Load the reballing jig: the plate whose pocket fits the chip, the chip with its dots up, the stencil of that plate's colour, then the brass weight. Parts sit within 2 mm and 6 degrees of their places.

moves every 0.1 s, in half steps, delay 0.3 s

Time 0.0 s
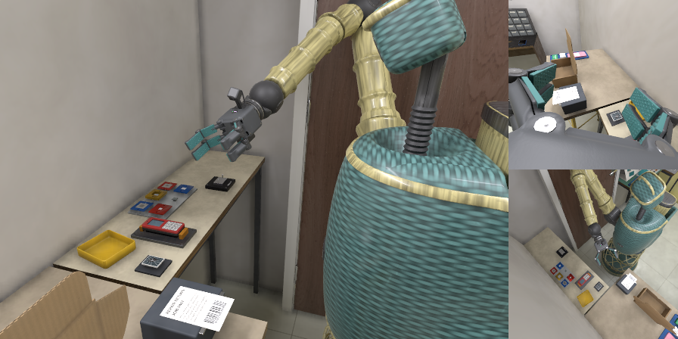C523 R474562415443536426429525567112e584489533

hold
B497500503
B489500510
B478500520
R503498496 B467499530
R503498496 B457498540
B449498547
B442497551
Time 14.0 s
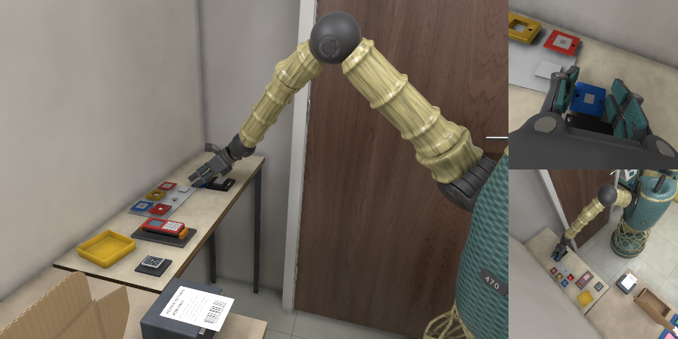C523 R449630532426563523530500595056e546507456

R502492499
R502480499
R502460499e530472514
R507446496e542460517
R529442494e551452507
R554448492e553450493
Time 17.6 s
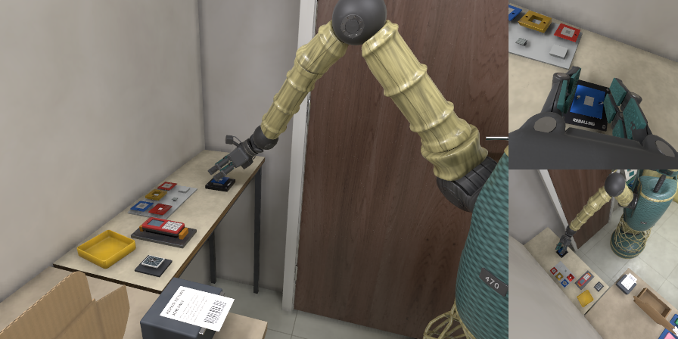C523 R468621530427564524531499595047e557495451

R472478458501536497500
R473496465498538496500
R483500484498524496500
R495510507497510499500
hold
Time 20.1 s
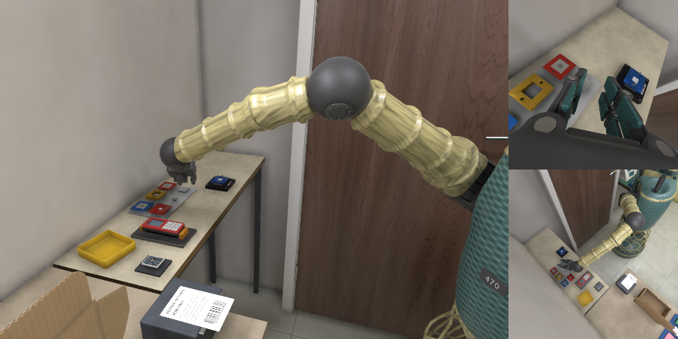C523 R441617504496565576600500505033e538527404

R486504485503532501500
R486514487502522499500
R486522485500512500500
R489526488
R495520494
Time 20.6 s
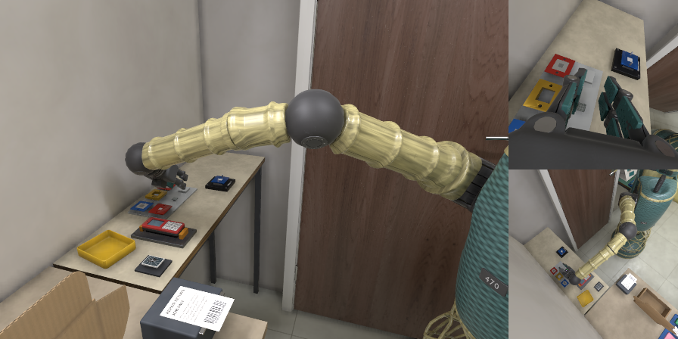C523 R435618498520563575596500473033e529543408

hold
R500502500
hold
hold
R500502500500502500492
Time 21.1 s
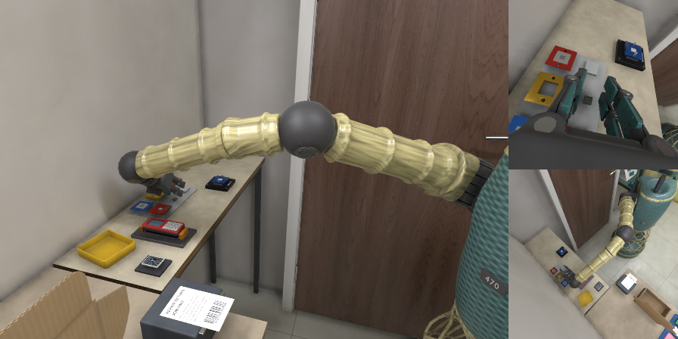C523 R433623496523563574595500470033e526549410

R500506500
R500510500
R502512499
R502512499
R499508498
R500504500
hold
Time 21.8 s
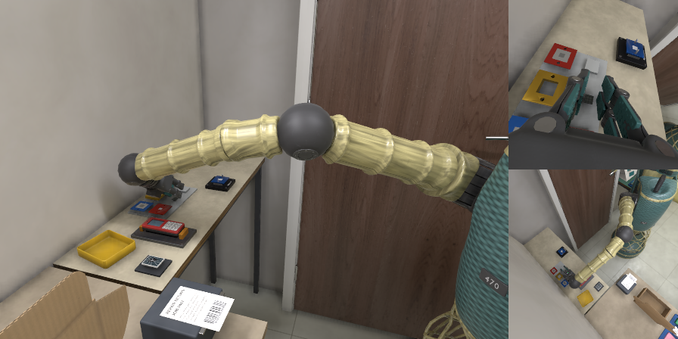C523 R433625496524563574595500469025e525550410

R502498499500498500488
hold
hold
hold
hold
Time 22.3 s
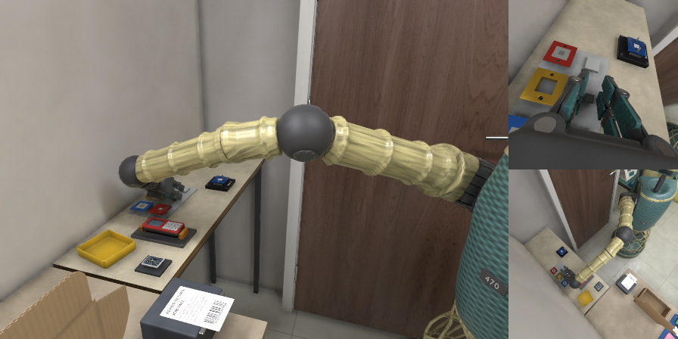C523 R433626496523563574595500470023e525550410

hold
hold
R500500500
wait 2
R503492501
R503480501
R504460503
R509448509
R533454528
R558470551e520456492
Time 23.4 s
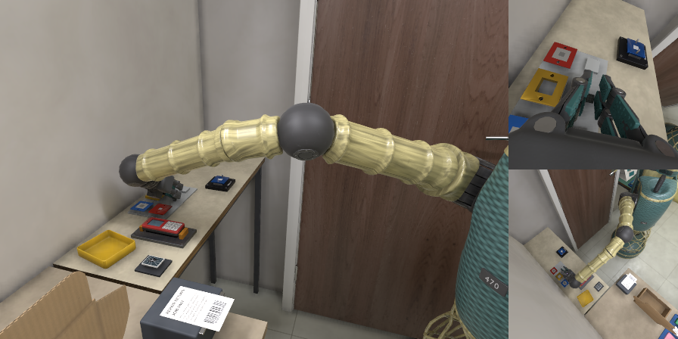C523 R434625496523563574596500470016e525549410

R573484568500502500500
R580494572
R581498575
R580498573
R572498566
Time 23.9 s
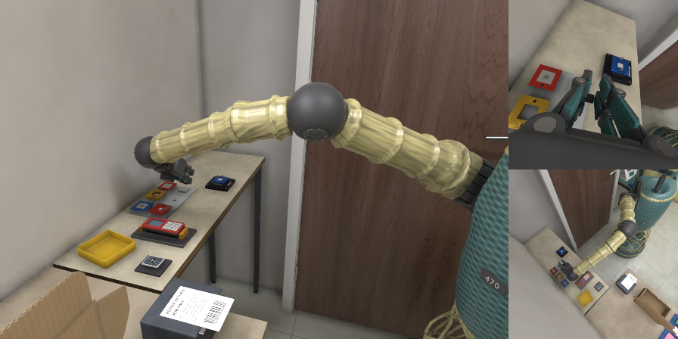C523 R446615508523564574595500470016e531536410

R562498556
R546500542
R533502530e501498502
R520512517e496508497
R511520508e494510501
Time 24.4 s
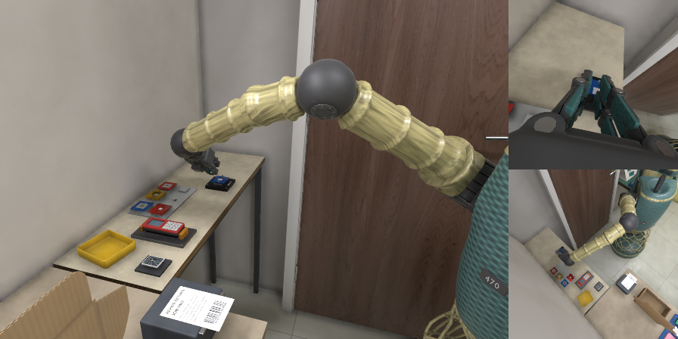C523 R465616526523564574595500470016e535527413

R505520504
R501518502
hold
R501502497
hold
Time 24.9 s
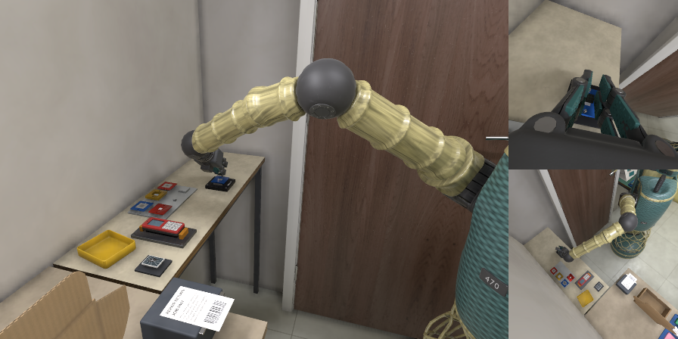C523 R469620529524563574595500470016e534530414

hold
R500506500
R500512500
R500514500
R500510500
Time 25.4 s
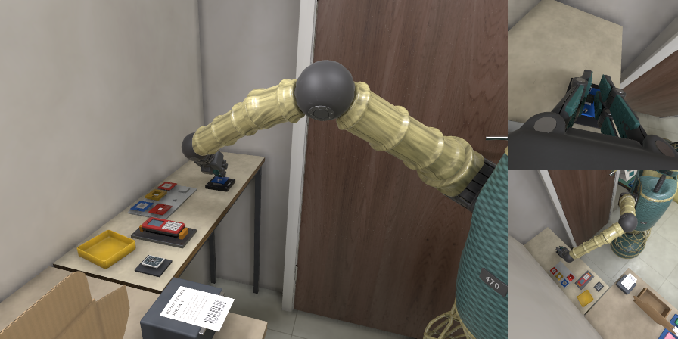C523 R469620529523563574595500470016e534530413

hold
hold
hold
R499500498500500500510
R499500498500500500507
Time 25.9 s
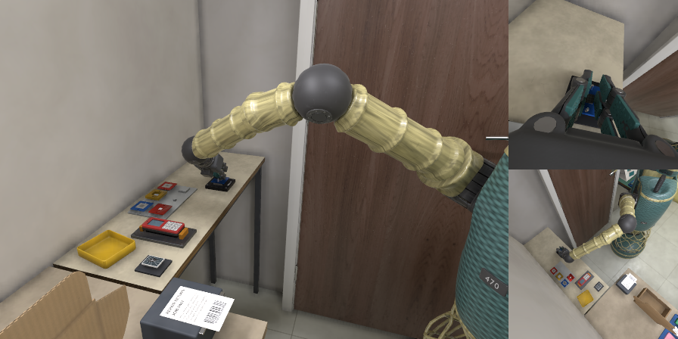C523 R469623529523563574595500470016e533531414

R502500499
hold
R500496500500500500510
R500488500
R500482500
R502478499
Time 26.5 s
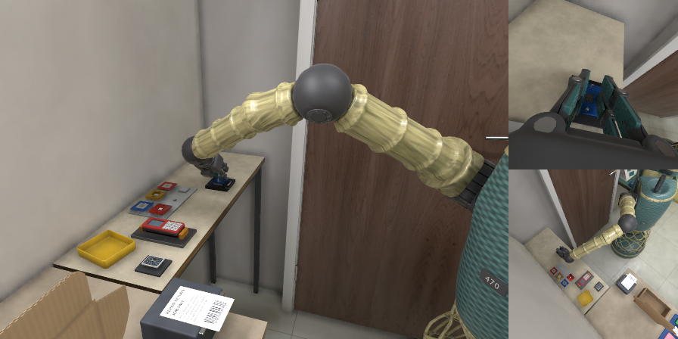C523 R469623529523563574595500470023e533531414

R502482499
hold
hold
hold
R496492497
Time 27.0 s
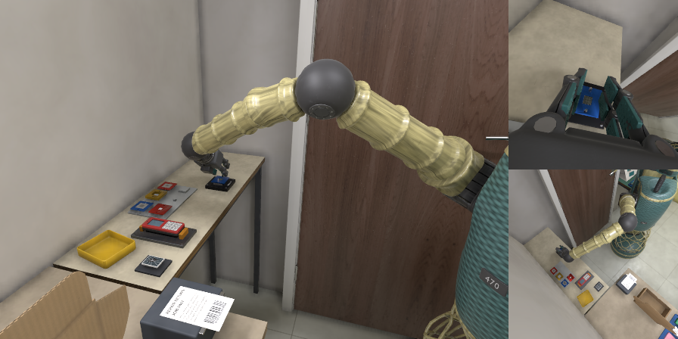C523 R469619529523564574595500470033e534529414

R495486494500498500530
R487488489500490500500
R477494482500482500500
R466498473500472500500
R458500466500466500500
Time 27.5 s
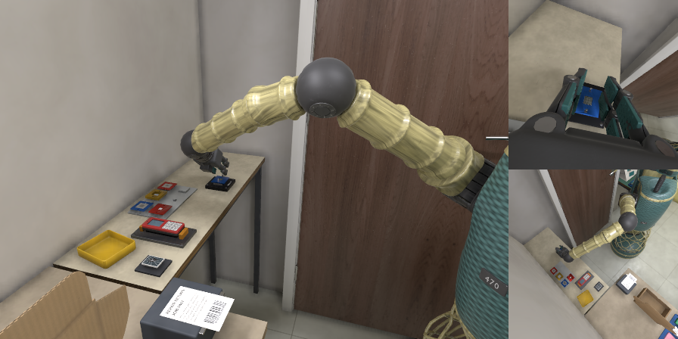C523 R468618529523564574595500470035e534528414

R452498459501462502500
R449498459501460502500
R448500459500460500500
R448500459500460500500e513490482
R448500459500460500500
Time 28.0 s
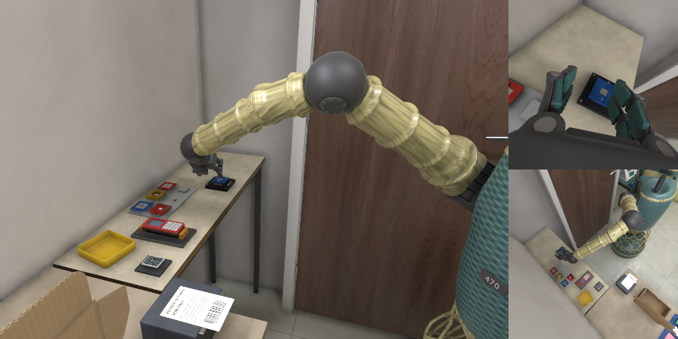C523 R459617521503563577600500496063e538525408

R449500459500460500500
R449500459498460501500
R448500459498460501500
R447500458500460500500
R449498457500460500500
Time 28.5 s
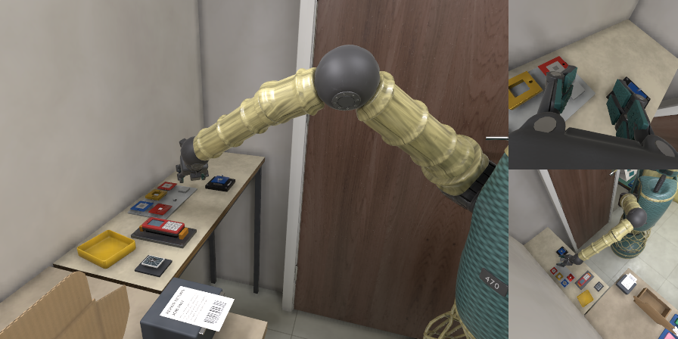C523 R443617509472563573593500536063e542521405

R449500459500460500500
R449500461498460501500
R448500459498460501500
R448498459499460503500
R449500459498460501500
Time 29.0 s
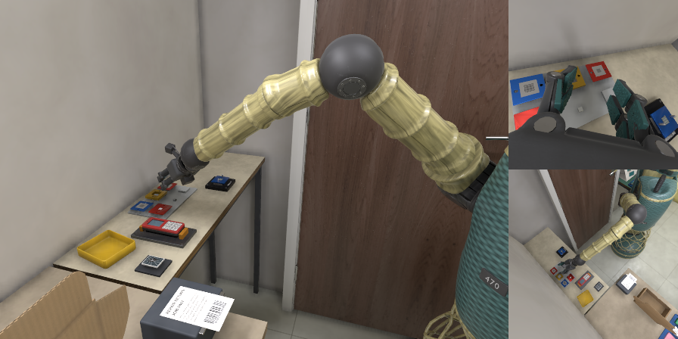C523 R429617498448562558575499567063e544517410

R450502460500460500500
R457500468500460500500
R463502472498464501500
R470510477498474501500
R477520481498484501500
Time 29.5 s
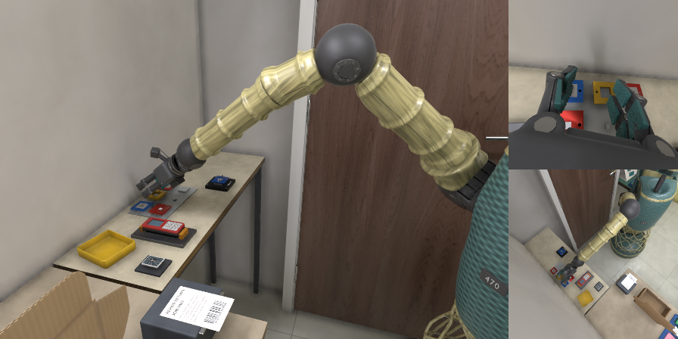C523 R417617488432562539549499587063e543513420

R485524488
R495520496500498500500
R500512500
hold
hold
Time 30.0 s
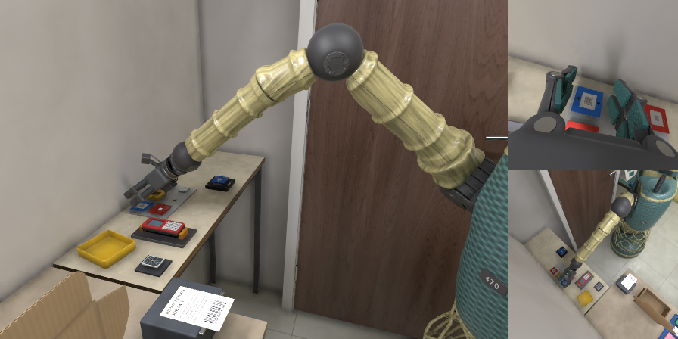C523 R409621482425562524530500595063e541514431

R502498499
hold
R500502500
R499506503
R500512504
